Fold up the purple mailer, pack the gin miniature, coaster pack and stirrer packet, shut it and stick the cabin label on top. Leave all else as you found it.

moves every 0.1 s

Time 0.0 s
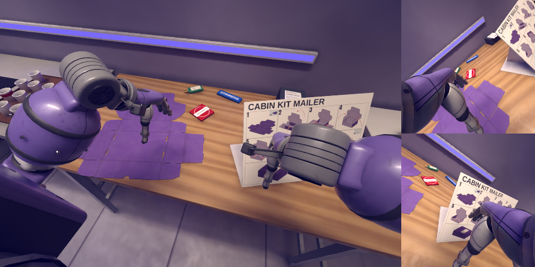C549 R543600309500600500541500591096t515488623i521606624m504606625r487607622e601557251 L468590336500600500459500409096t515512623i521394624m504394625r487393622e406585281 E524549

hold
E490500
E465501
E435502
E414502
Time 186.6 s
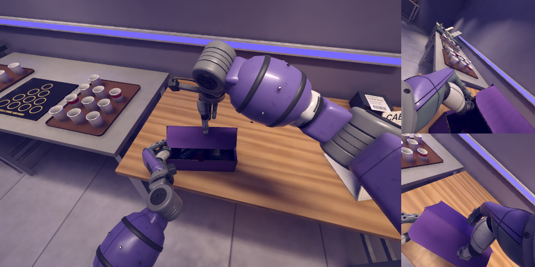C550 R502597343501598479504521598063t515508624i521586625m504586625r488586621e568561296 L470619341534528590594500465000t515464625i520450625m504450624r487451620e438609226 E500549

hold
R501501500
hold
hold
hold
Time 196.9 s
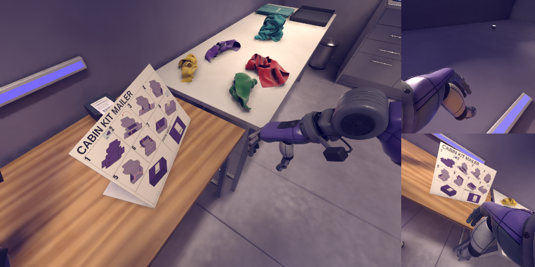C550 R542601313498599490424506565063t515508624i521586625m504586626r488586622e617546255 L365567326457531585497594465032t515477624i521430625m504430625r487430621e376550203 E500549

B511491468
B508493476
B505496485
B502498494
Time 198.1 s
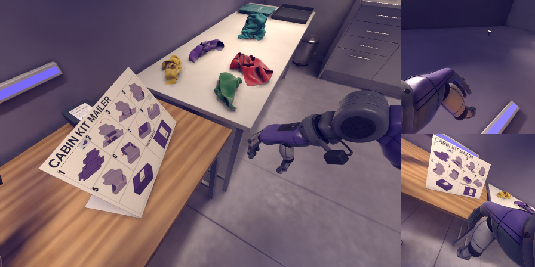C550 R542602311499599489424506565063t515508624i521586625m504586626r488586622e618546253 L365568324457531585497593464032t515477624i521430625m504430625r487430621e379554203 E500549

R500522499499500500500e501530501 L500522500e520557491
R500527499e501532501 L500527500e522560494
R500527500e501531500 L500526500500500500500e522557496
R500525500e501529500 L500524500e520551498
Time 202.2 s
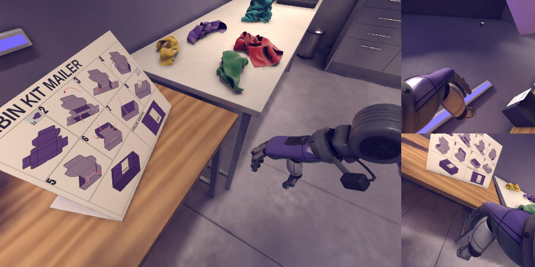C550 R542601301499599489424506565063t515508624i521586625m504586626r488586622e619553244 L365573322463547580506588452032t515476624i521430625m504430625r487430621e375541204 E500549

L505539551477504480500e489485555
L512531547483501485500e493485559
L518521543490497491500
L523516540495493496500
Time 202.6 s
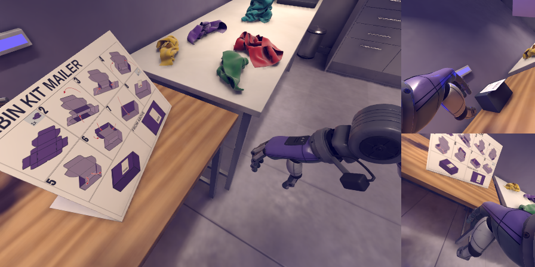C550 R542601301499599489424506565063t515508624i521586625m504586626r488586622e619553244 L370587340477571567522571433032t515477624i521430625m504430625r487430621e372535227 E500549

L524512537498491499500
L524510535499491500500e513493557
L523509532499492500500
L516506521
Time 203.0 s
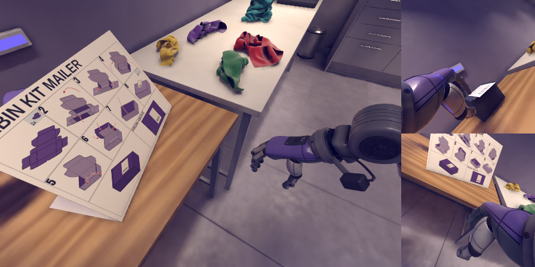C550 R542600301499599489424506565063t515508624i521586625m504586626r488586622e619553244 L379591355471572562531569435032t515477624i521430625m504430625r487430621e377532251 E500549

L506501508500498501500
hold
hold
L505504516500496500500t500498500i500501500m500502500r500502500e512495525
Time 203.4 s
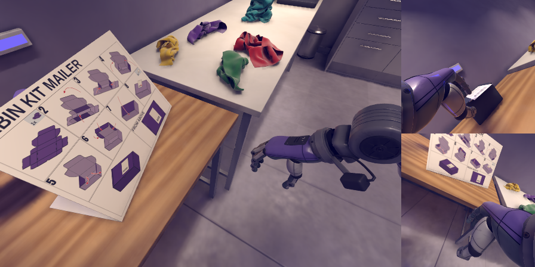C550 R542600301499599489424506565063t515508624i521586625m504586626r488586622e619553244 L381592357469572562532569435032t515477624i521430625m504430625r487430621e378531255 E500549

L509507531500493500500t500496500i500504500m500504500r500504500e523495544
L511506537500494500500m500504500r500504500
L506505531t500496500i500504500m500505500r500504500
L502500518t500497500i500504500m500504500r500504500
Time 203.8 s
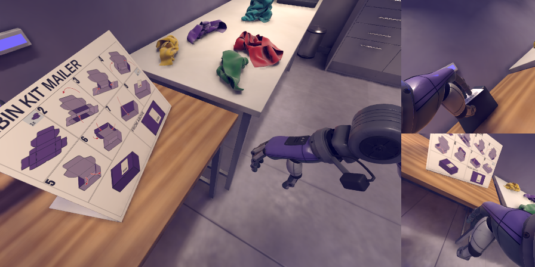C550 R542601301499599489424506565063t515508624i521586625m504586626r488586622e619553243 L384594369465572559537569437024t515473624i521434625m504434625r487434621e387531270 E500549

L500499507t500497500m500505500r500504500
L499498501t500497500i500504500m500505500r500504500
Lt500497500i500504500m500505500r500504500
L500498500t500496500i500504500m500505500r500504500
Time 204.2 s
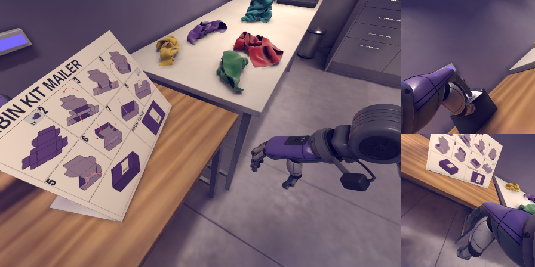C550 R542600301499599489424506565063t515508624i521586625m504586626r488586622e619553244 L384594371465572559537569438015t515469624i521439625m504440625r487439621e388531271 E500549

L500499500t500496500i500504500m500505500r500504500
Lt500496500i500504500m500505500r500504500
Lt500496500i500504500m500505500r500504500
R499499500t500502500i500497500m500497500r500497500 Lt500496500i500504500m501500500r500505500
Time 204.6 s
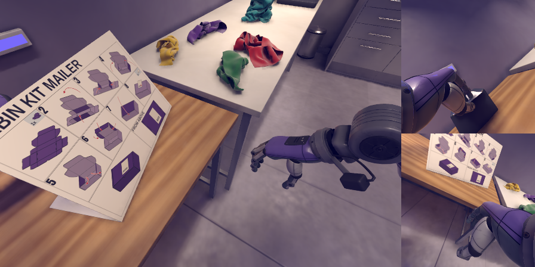C550 R542601301499599489424506565063t515508624i521586625m504586626r488586622e619553244 L384593371465572560536569438007t515466625i521444625m504445626r487444621e387531271 E500549

R493492504500497500500t500505500i500495500m500495500r500495500 L499500501t500494500i500504500m500500499r500505500
R487485508500495500500i500495500m500495500r500495500 L498498501t500499500i500505500
R484482510500494500500t500504500i500495500m500495500r500495500 L498495502t500495498i500501499m500503499r500504500
R483481509500493500500t500504500i500496500m500496500 L498492502501500500500t501490496i499503498m500503499
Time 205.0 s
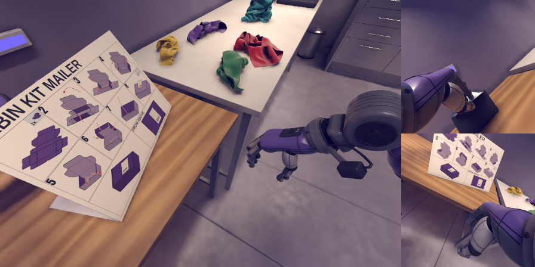C550 R538596303499599489421506561053t515512624i521581625m504581626r488581622e616555249 L383592371465572559537569438005t515466625i521447626m504445625r487449621e387530271 E500549

R483481510501493500500t500504500m500498499 L498486501502500501500t501486495i499503498m500504499
R482481510501493500500t500501500m500499500 L499480500504500503500t501489497i499505498
R483482509500494500500t500503500i500497500m500498500 L501473500506500504500t501494498i500506497m500503499
R483481509500493500500t499500500i499500500m500499500 L500469500508500505500t501496499
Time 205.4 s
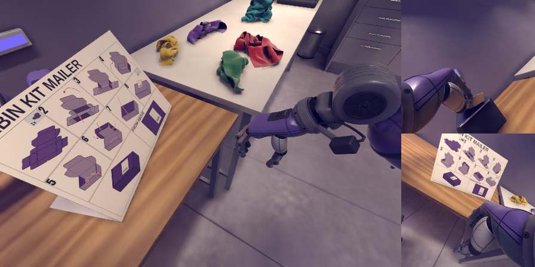C550 R531588307500599489415506553047t515515624i521578625m504578626r488579622e610558259 L383584371463568563534573441000t515459623i521447625m504447625r487451621e386528269 E500549

R483481510500493500500 L499466499509500505500t501495499i500506498
R483481510500494500500t500499500i500501500 L498466497509501504500m501504498
R483481509500494500500 L497469489508502503500
R483481509500493500500 L493474479506504503500
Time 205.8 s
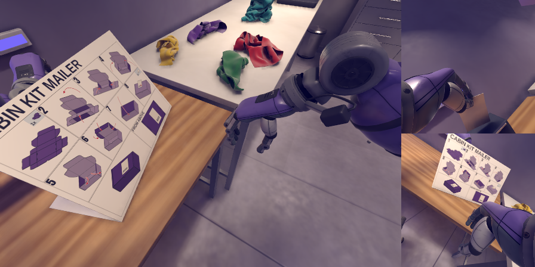C550 R524580311501599489411506545047t515516624i521578625m504577625r488579622e603558269 L382570370460558571529582450000t515459623i521447625m504448625r487451621e383526263 E500549

R483481509500493500500 L489480467505506502500
R482481510501493500500 L486483459505508500500
R483482509501494501500 L486486456505509500500
R484483509500494501500 L487486457504508500500
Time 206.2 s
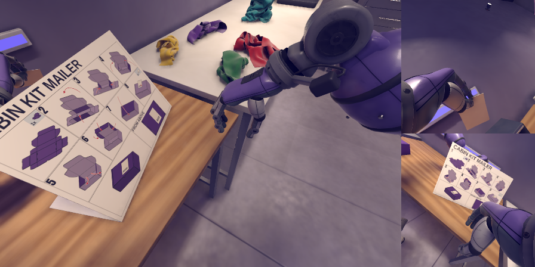C550 R517572315502600490407505536047t515515624i521578625m504577625r488579622e595556279 L378562355466552579523585453000t515459623i521447625m504448625r487451621e374529241 E500549

R490489505500496500500 L492492473502505500500
hold
R500500501 L500500500501501500500
hold
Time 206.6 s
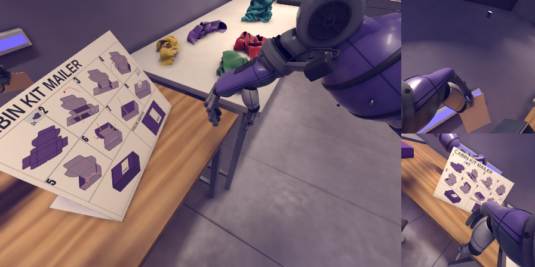C550 R514570316502599490405505532047t515515624i521578625m504577625r488579622e592555282 L376560348470550581521586454000t515459623i521447625m504448625r487451621e372533231 E500549

hold
Li499506498m500505498r500501500
hold
B499500502
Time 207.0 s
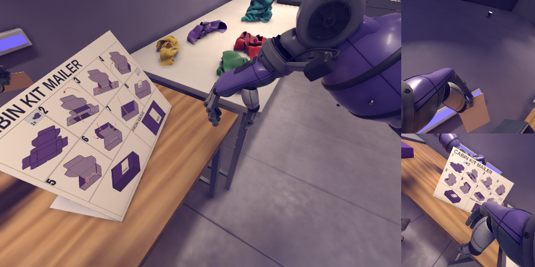C550 R514570316502600490406505532047t515515624i521578625m504577625r488579622e592555282 L376560348470550581521587454000t515459624i521448625m504449625r487451621e372533231 E500549

B495501509
B489503520
B483504532
B478505543
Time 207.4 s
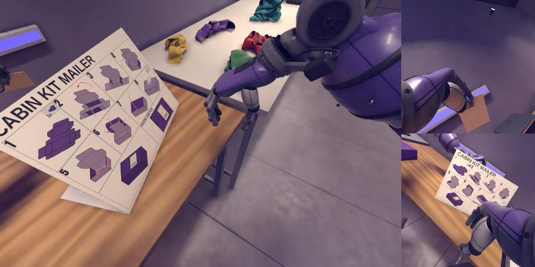C550 R514570316502599490406505532047t515515624i521578625m504577625r488579622e592555281 L376560348470550581521586454000t515460624i521448625m504449625r487452621e372533230 E500549

B473506552
B468507561
B464508568
B461508574
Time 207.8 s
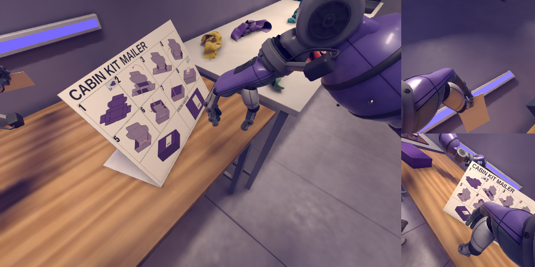C550 R514570316502599490406505532047t515515624i521578625m504577625r488579622e592555282 L376560348470550581521586454000t515460624i521448625m504449625r487452621e372533231 E500549

B458508579
B456508582
B455509583
B455509585
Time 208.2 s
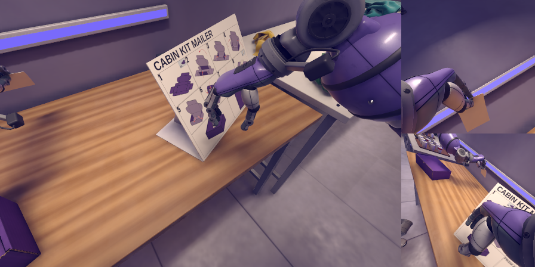C550 R514570316502599490406505532047t515515624i521578625m504577625r488579622e592555282 L376560348470550581521586454000t515460624i521448625m504449625r487452621e372533231 E500549

B456508584
B457508581
B460508575
Lt500494498m500505497r500501500 B462508571
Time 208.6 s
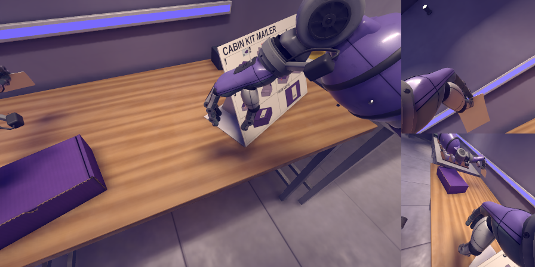C550 R514570316502599490406505532047t515515624i521578625m504577625r488579622e592555282 L376560348470550581521587454000t515460624i521448625m504449625r487452621e372533231 E500549

B466507566
B471506557
B476505547
B480504538
